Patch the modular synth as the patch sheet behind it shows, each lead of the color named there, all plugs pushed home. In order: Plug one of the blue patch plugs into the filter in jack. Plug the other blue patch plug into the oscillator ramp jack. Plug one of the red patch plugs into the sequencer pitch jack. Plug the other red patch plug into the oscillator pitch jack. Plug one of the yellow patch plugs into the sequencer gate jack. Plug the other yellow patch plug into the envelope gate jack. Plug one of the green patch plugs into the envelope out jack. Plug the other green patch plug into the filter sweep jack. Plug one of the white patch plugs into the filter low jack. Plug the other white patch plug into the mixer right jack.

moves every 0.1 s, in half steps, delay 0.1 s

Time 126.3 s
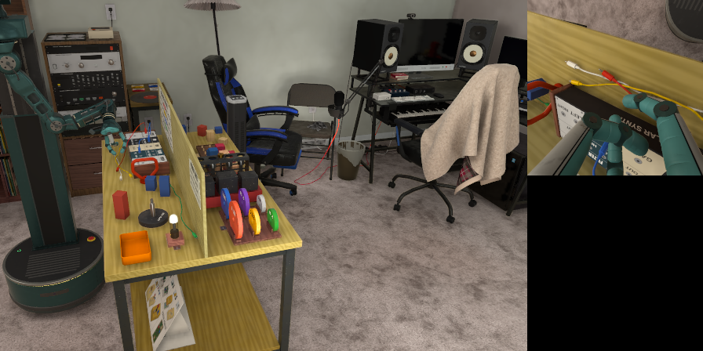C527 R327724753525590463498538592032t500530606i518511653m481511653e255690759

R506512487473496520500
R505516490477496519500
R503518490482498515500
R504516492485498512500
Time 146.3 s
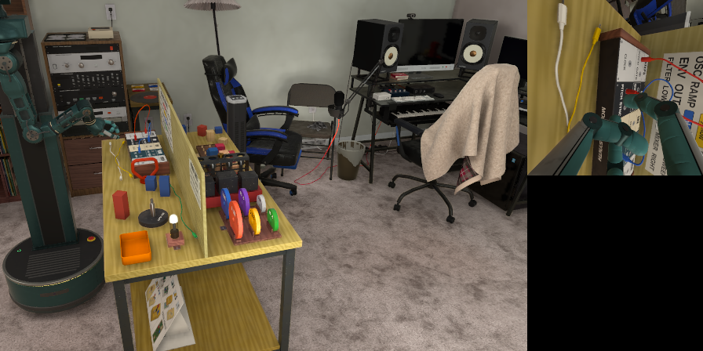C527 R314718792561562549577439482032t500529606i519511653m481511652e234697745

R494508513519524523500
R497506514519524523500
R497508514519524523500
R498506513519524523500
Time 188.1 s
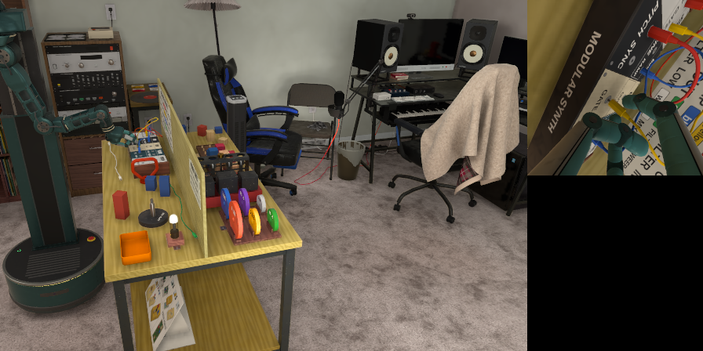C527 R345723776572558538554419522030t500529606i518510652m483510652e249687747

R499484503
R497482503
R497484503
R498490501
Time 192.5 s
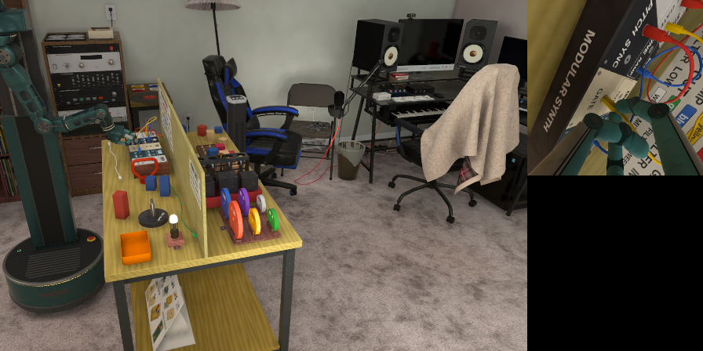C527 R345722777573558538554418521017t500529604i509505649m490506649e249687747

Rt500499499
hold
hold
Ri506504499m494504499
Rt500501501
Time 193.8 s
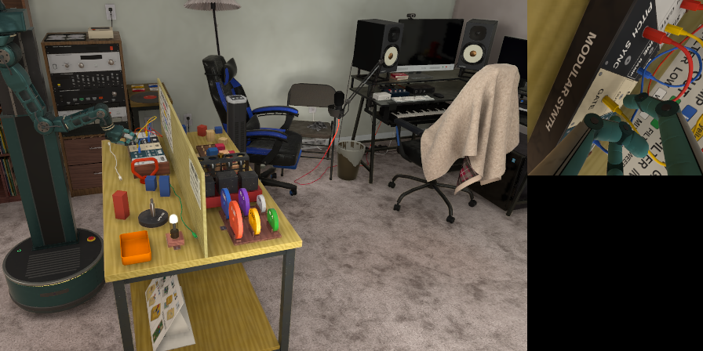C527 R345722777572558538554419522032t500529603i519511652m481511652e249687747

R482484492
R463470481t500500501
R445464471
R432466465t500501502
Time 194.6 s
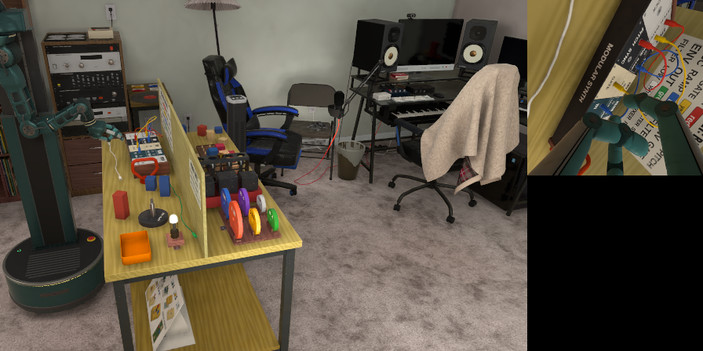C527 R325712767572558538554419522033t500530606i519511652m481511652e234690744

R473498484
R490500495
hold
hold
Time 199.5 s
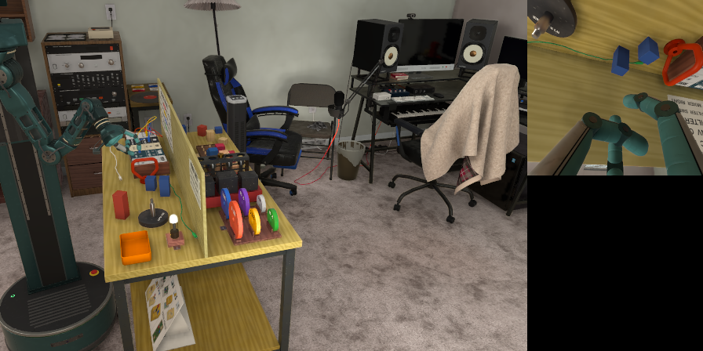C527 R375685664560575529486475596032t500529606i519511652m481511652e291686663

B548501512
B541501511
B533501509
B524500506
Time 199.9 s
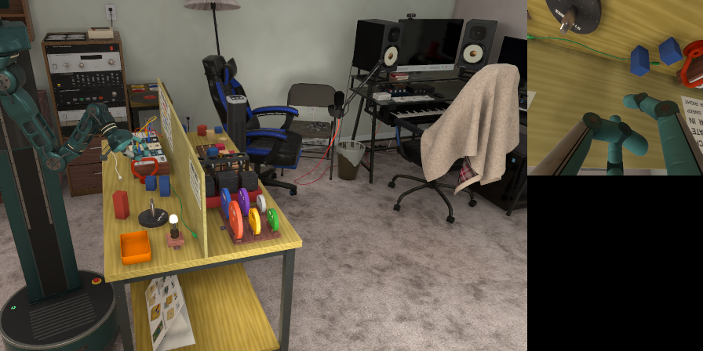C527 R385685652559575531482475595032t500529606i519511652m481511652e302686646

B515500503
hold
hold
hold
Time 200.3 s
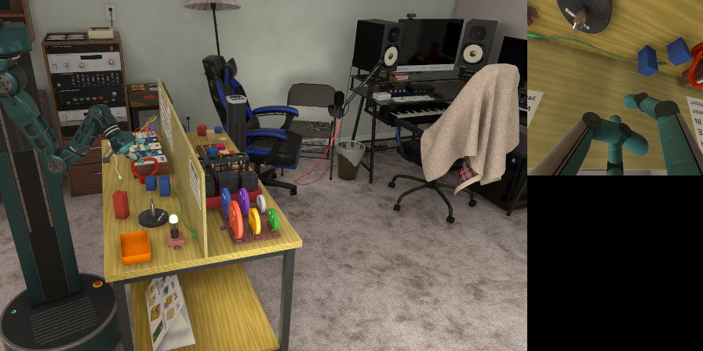C527 R388685648559575531481475595032t500529606i519511652m481511652e306686641

hold
hold
hold
hold
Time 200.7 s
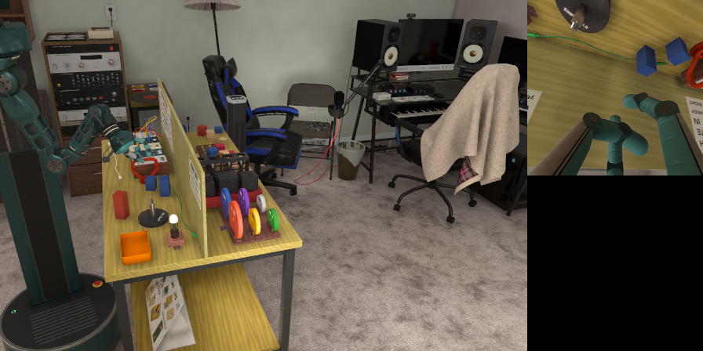C527 R388685649559575531481475595032t500529606i519511652m481511652e306686641

R498510501e500510500
R499526503e500526500
R500542500e498540501
R502552499e493546498
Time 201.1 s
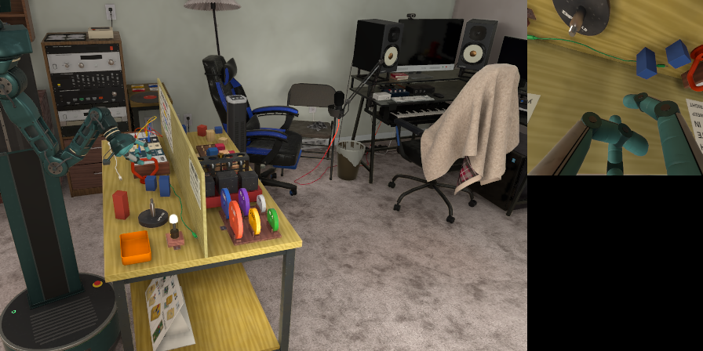C527 R388689649559575531481475595032t500529606i519511652m481511652e306688641

R501552497e493546498
R500546500e496544499
R498542501e500542500
R498540501e502542499
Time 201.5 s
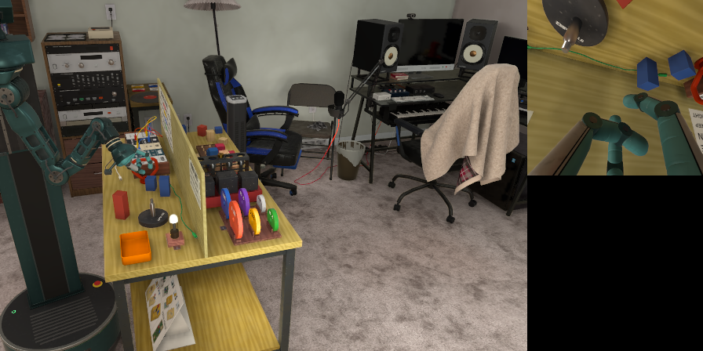C527 R388699649559575531481475595032t500529606i519511652m481511652e305697641

R500538500e503542501
R502530499e509540501
R500516500e509526501
hold
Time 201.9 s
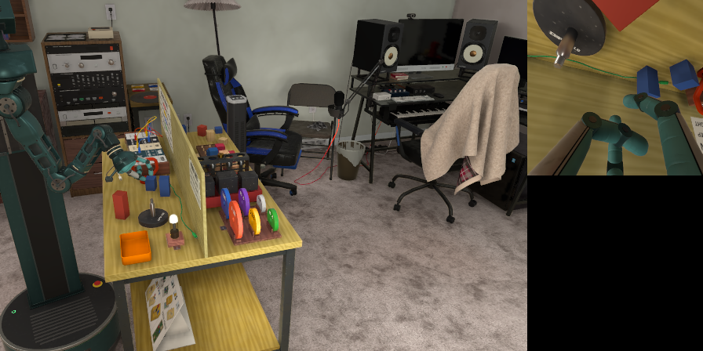C527 R388706649559575531481475595032t500529606i519511652m481511652e305706641

hold
hold
hold
R510500486492496501500
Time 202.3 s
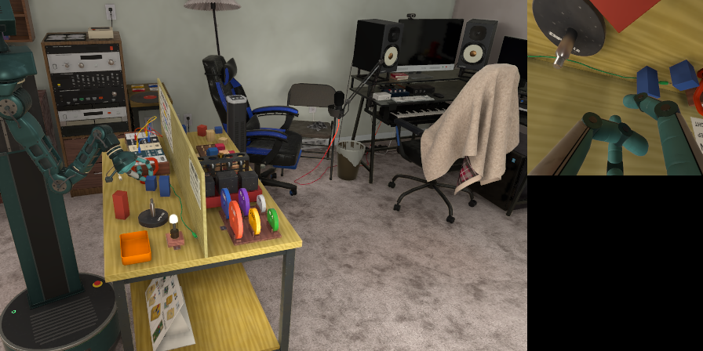C527 R388706649559575531481475595032t500529606i519511652m481511652e306707641

R520498473482492502500
R536496464474488505500
R548498461470486505500
R555498459468486505500
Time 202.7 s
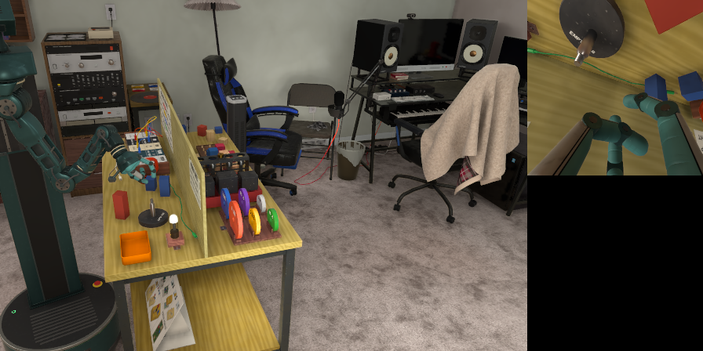C527 R393706643555580525475487596032t500529606i519511652m481511652e310706641

R554498457465486504500
R547496455465486504500
R540494453467484503500
R532496452467484503500
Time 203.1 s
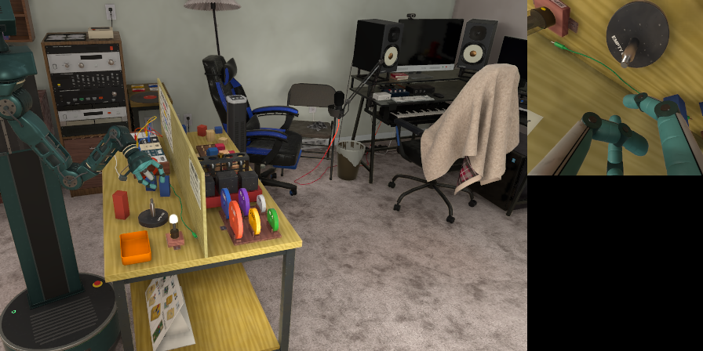C527 R403706634550586510465509593032t500529606i519511652m481511652e318702640

R527502452467484502500
R530512455467484502500
R536520459467486503500
R545532466465486504500
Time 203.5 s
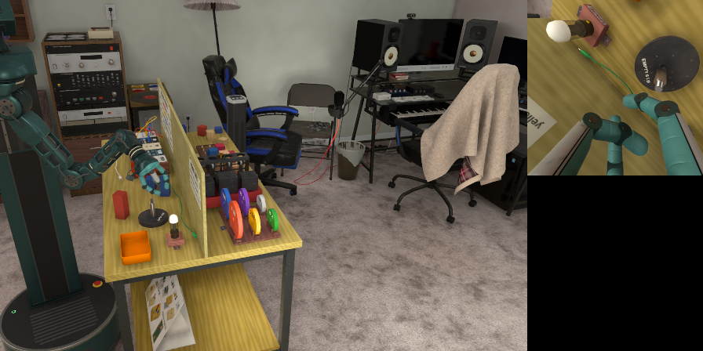C527 R410707624548588495454529584032t500529606i519511652m481511652e321700639

R552544474466486506500
R556554484466488506500
R556556490466490506500
R547554495469490507500
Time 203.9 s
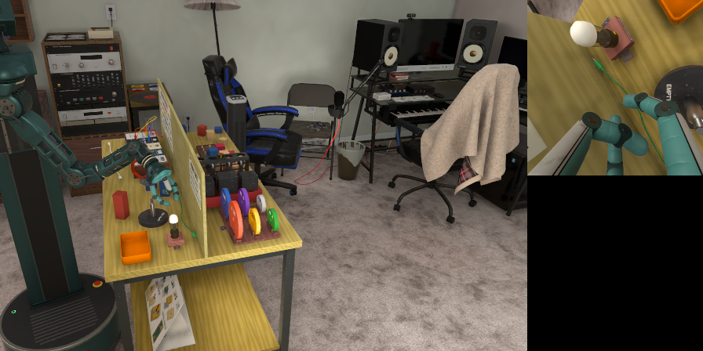C527 R420716618544587478445545570032t500529606i519511652m481511652e323699639

R537550497472492506500
R523542500478494504500
R511532500482496504500
R503516501
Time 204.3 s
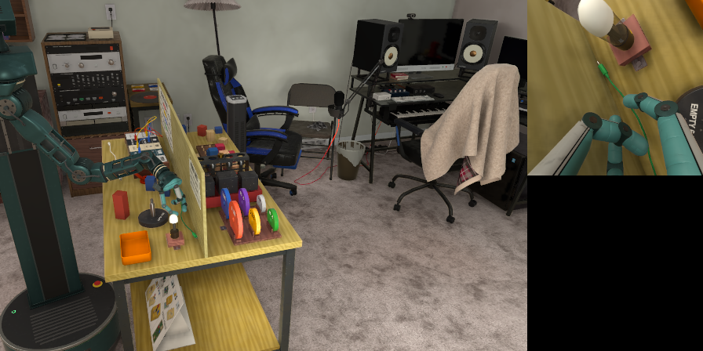C527 R427726617542584465440555558032t500529606i519511652m481511652e327696641

R501504502496498501500
hold
R500500500
Ri493496501m507496501
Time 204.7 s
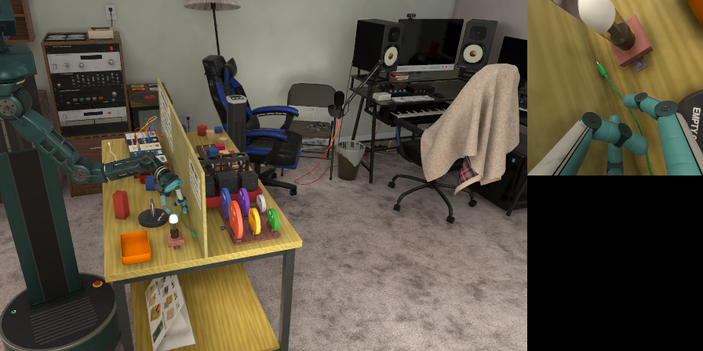C527 R427727617541583462438556555032t500529606i519511652m481511652e327696642

hold
hold
Ri492496499m508496499
hold
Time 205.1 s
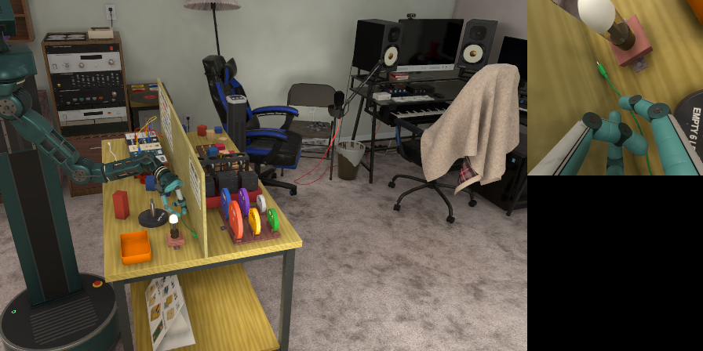C527 R427727617541583462438556555022t500529606i512507653m487507653e327696642

hold
hold
hold
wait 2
Ri498499499m504498497
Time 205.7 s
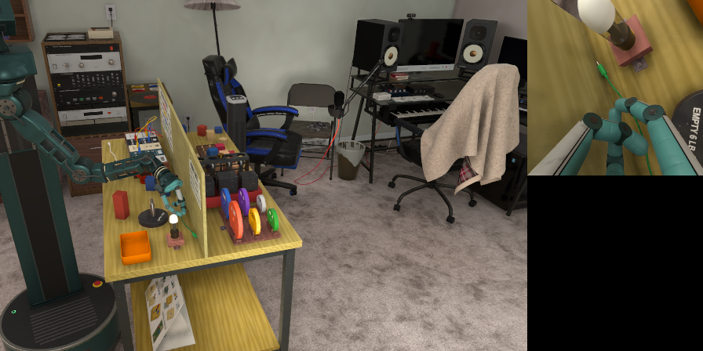C527 R427727617541583462438556555015t500529606i508504653m492505653e327696642

Rt500499497
hold
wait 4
Rt500501502
hold
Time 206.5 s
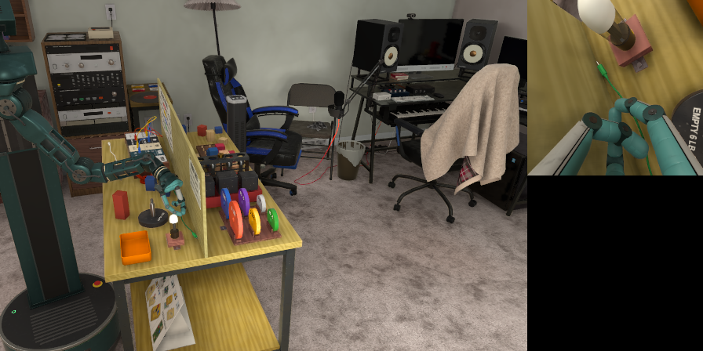C527 R427727617541583462438556555013t500528603i507504653m494504651e327696642

Rt500501502
hold
Rt500499498
R502502499
R512514491500496500500
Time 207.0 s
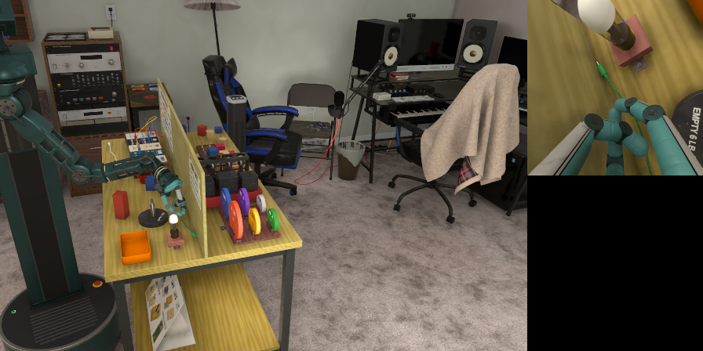C527 R427727617541583462438556555013t500529604i507504653m494504651e327696642

R524528483500494500500
R527536480500492500500
R522536484499492498500
R516534490501492497500t500501501
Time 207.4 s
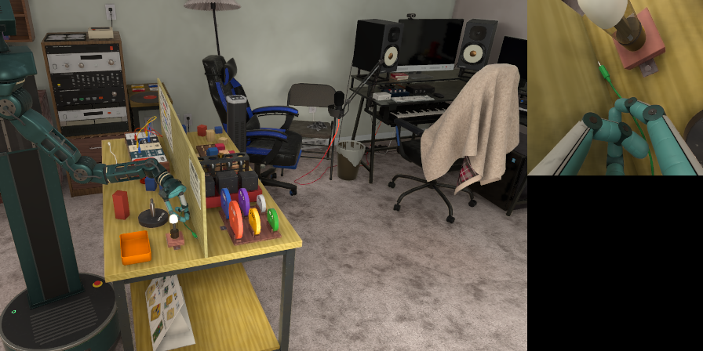C527 R432733614543583464436556553013t500528603i507504653m494504651e330694640

R510532492502494499500t500501502
R505528496500496500500
R502526499
R500516500t500499498
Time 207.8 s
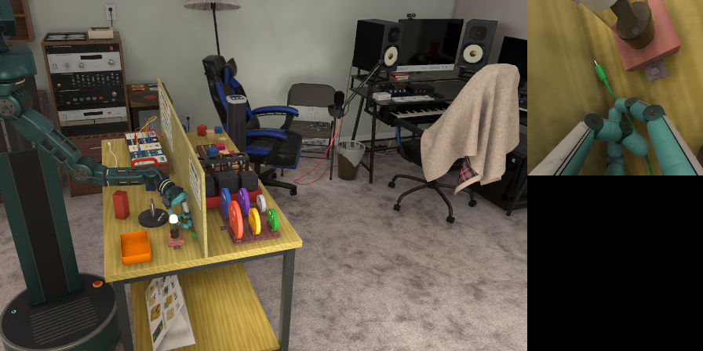C527 R434739613545583466434556550014t500529605i507504653m494504651e331693639

Ri498499499
Ri498499499
hold
Ri499499499
R492504503501502502500
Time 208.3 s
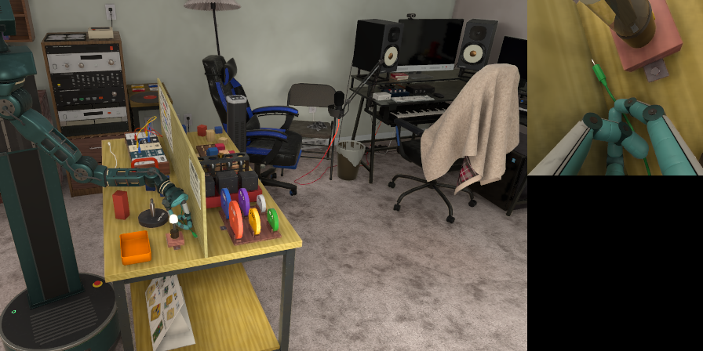C527 R434740613545583466434556550012t500528603i507504652m494504651e331693639

R486504507503504503500t500501501
R481504511503504503500t500501502
R479504512503504503500t500501502
R477504513501506504500i499499501
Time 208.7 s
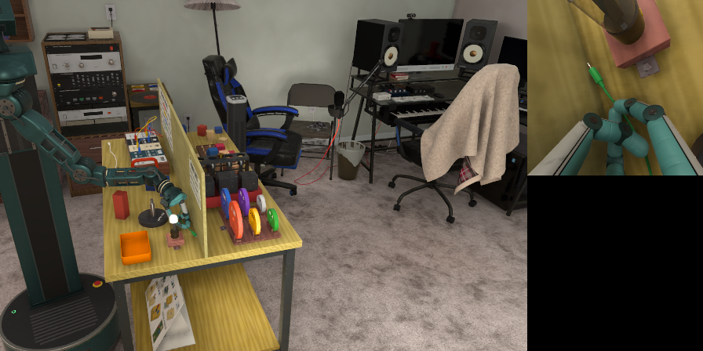C527 R431740615543584466435555552012t500529605i506503651m494503651e330694639

R478504515501506504500t500499498
R479504518504508505500i498499501
R479504523505508507500i499499500
R480504527505508507500
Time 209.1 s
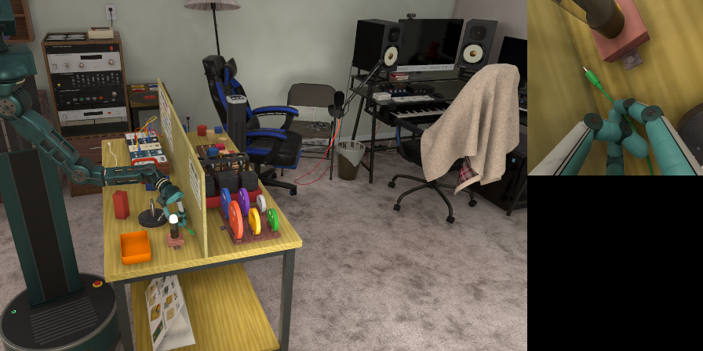C527 R427740618540585466436552556012t500528603i505503652m493504651e327696641

R482506528502506506500i500500499
R486506531t500500501
R489506529501502502500t500501501
R494504519t500501502
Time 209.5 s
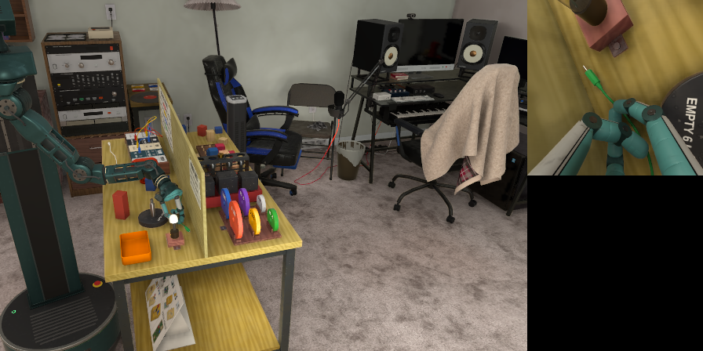C527 R424740623537586466437550559012t500528604i505503651m494504651e327696643

R496504508t500501502
Rt500500501
Rt500499498
R498502501t500499497
R501490496499498498500
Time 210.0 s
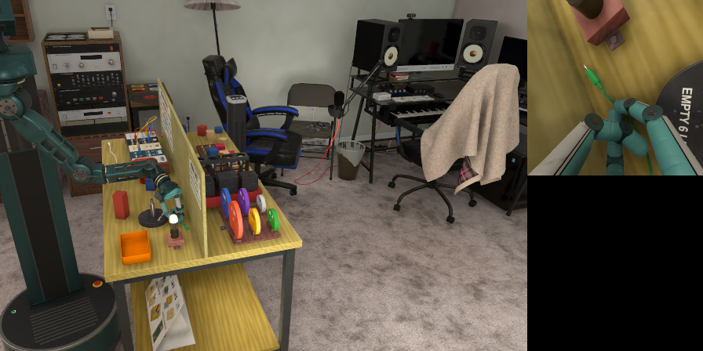C527 R424740625537586465437550559012t500529605i506503651m494504651e326696645

R505476490496494495500
R511470477493494492500
R517472464493494492500t500500501
R521480454493496494500t500501502
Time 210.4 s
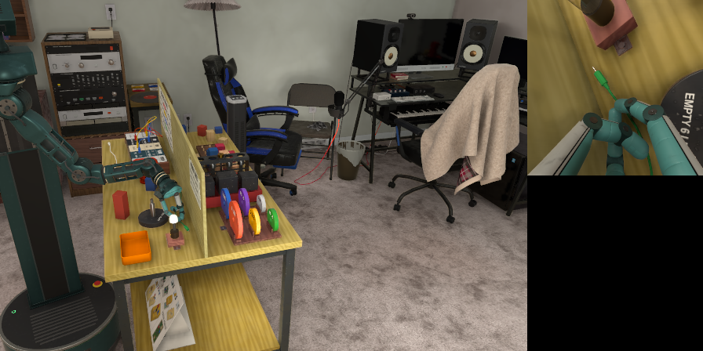C527 R425736623540585465437553556013t500528603i507504652m493504651e325697643

R524486455
R517494470t500501502
Rt500500501
Rt500499498
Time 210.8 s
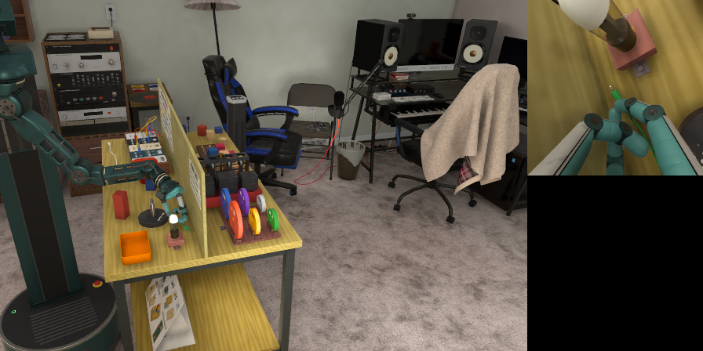C527 R429733614543582463437557554014t500529605i507504652m493504651e327696640

R498498501
Ri507504500m493504501
hold
Ri507504500m492505501
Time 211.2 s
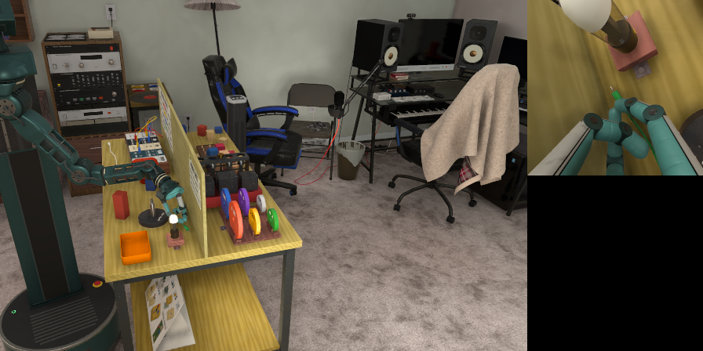C527 R429733614543582463437557554015t500529603i508505652m492504651e327696640

Rt500500501i508504501m494504501
hold
Rt500501502
Rt500501502
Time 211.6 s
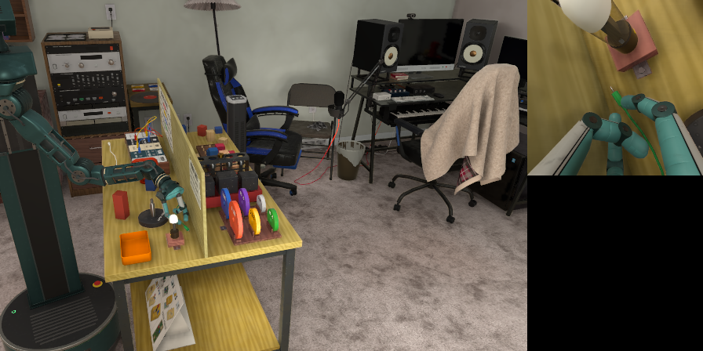C527 R429733614543582463437557554028t500529604i517510652m484509653e327696640

Rt500501502
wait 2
R509506495
R517512487499500498500
R517516487499502498500
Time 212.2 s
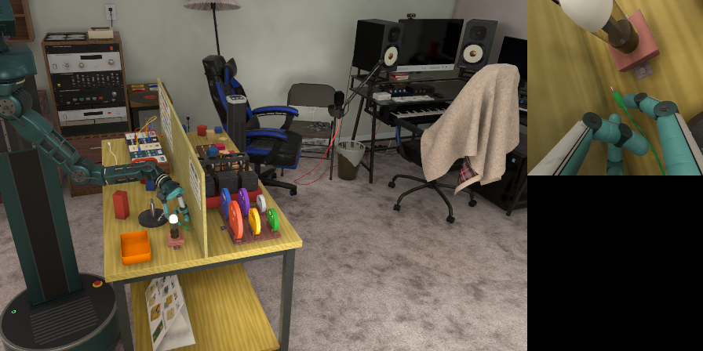C527 R430734614543582463438557553031t500530606i519511653m483510653e328696640

R510518492
R503516497499504498500
R497514497497506499500
R492510496497510497500
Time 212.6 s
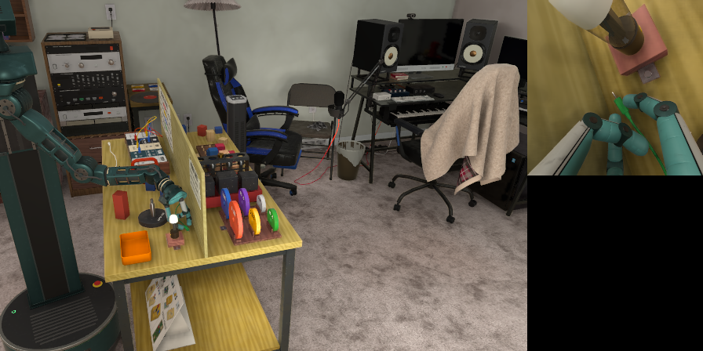C527 R432737612543581461439558554031t500530606i519511653m483510653e331694640

R490508495497514497500
R490508497496516495500
R491506499496514495500
R495504498
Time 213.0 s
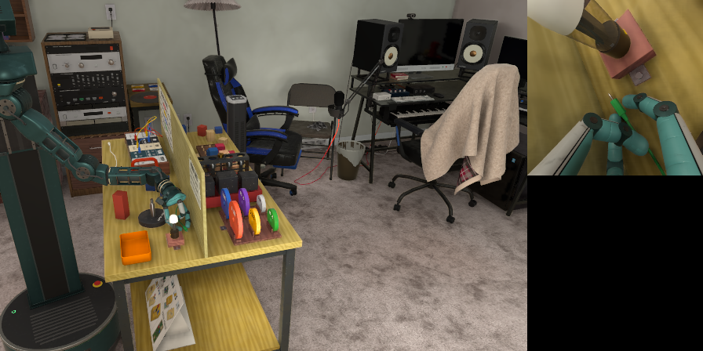C527 R430739611542579455447561558030t500530606i518510652m483510653e332693641

R497504497498504501500i503501501
Ri504502501
Ri505503501m499501500
Ri506503502
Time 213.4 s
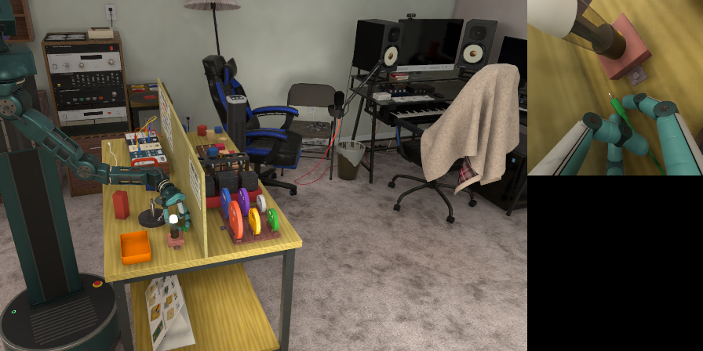C527 R430739611541578453449562559030t500530606i518510652m483510652e333692642

Ri507504502m498501500
Ri507504503m498501501
hold
Rm500500501
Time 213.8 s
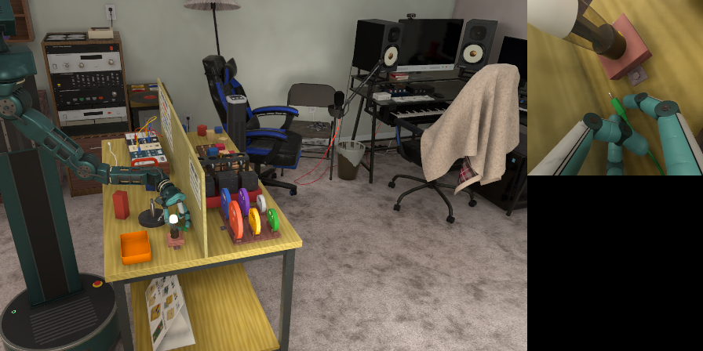C527 R430739611541578453449562559032t500530606i519511652m482510652e333692642

Ri505503503
Rm501499500
Ri493496501m507496500
Ri501500500m514492493
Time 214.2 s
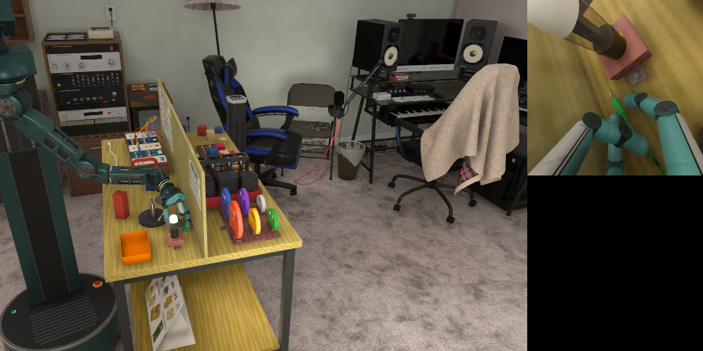C527 R430738611541578453449562559031t500530606i519511653m483510653e333692642

Ri501501499m514492492
Ri493496500m513492492
Ri486492493m513493491
Rm513493490
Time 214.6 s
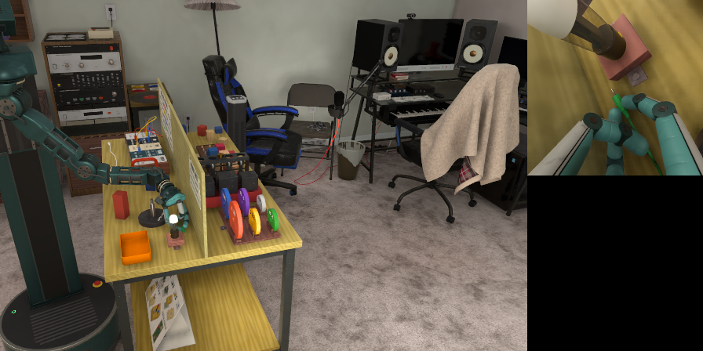C527 R430739611541578453448562559020t500530606i516509653m494503648e333692642

hold
Rt500499498i488493493
Rt500499497
hold
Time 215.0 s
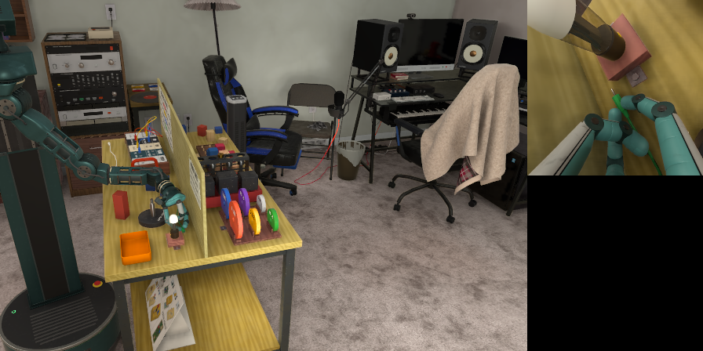C527 R430739611540578453448562559020t500529605i516509652m494503648e333692642

hold
Ri494497499m507496495
Rt500500501i486492493m500500497
Rm496502499
Rt500500502i487493493m493504500
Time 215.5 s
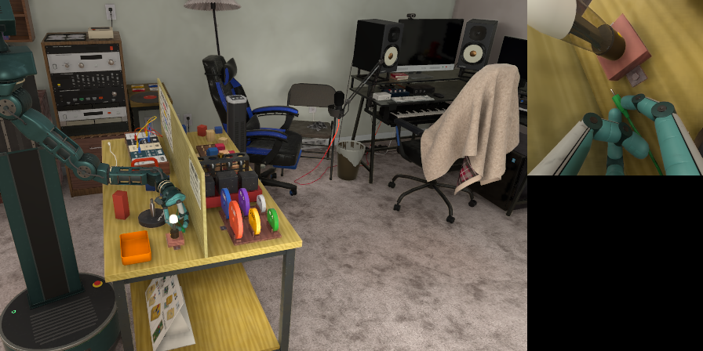C527 R430739611540578453448562559020t500529604i515509652m493504648e333692642

Rm495503500
Ri492495495m499501500
Rt500500498i492496495m504497500
hold
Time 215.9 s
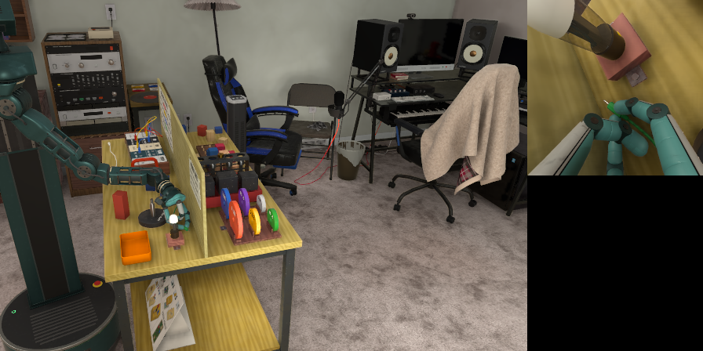C527 R430739611540579453448562559020t500529606i506503647m483510650e333692642

Rt500500498m508496499
R500502500i492496495m509495498
Ri492495494m510494497
Rt500500501i491495494
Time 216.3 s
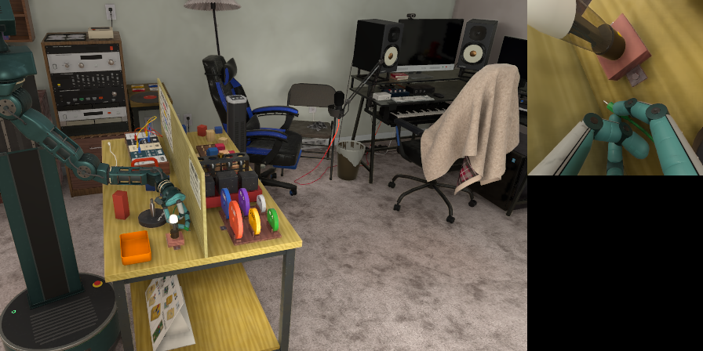C527 R430739611541578453448562559019t500529603i505503647m483510652e333692642

Ri491495494
Rt500500502i494497496
Rt500500502i503502504m504498500
Ri513508509m500500501
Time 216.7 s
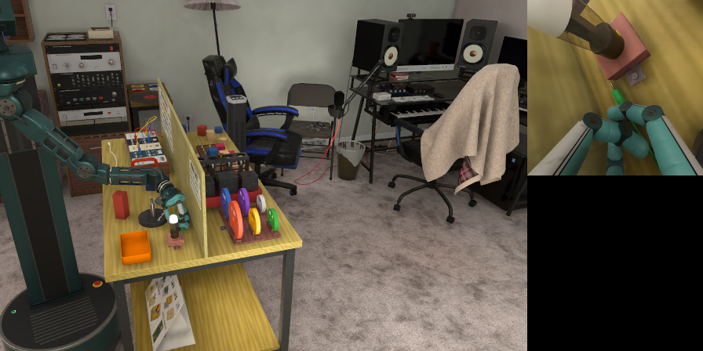C527 R430739611540579453448562559014t500529604i497498642m488507651e333692642

Rt500500498m498501501
Ri513507507
Ri514508507
Ri514508506
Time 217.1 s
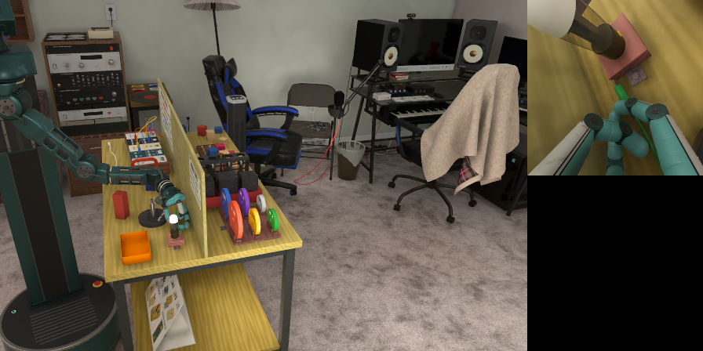C527 R430739611541578453448562559018t500529604i507504649m487507652e333692642

Ri515508506
Rt500500501i515509506
Ri514508504
Rt500500502
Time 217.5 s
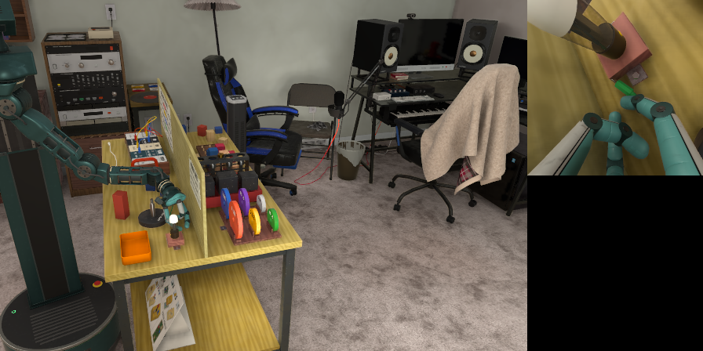C527 R430739611541578453448562559025t500529604i516509653m487508652e333692642

Rt500500502i511507503
Ri508505502
Ri505503502
Ri507504501m495503500
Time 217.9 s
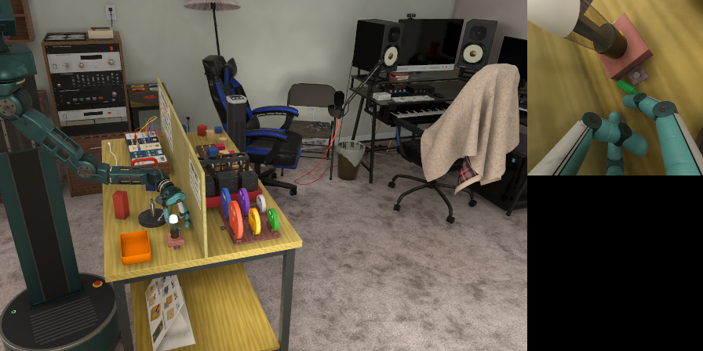C527 R430738611541578453448562559027t500529606i518511653m487508652e333692642

Ri508505501
Ri509505501
hold
hold
